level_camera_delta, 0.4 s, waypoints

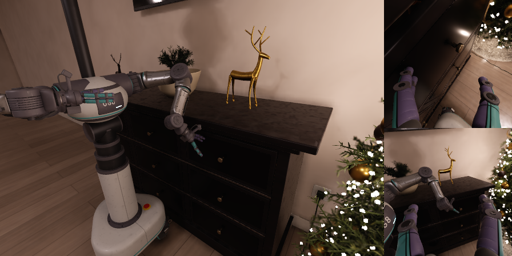R -249 117 530, 78 7 62, 61 5 -79, 83, tips 0 -50 96, 8 49 97, -8 49 97. L 24 413 735, 64 76 9, -12 22 -97, 83, tips 0 50 96, 8 -53 95, -8 -49 97. Camera 1120, -2 40 92, 100 4 0

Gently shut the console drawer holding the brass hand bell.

R500500500 L505500506t500500500i500498498m500500500
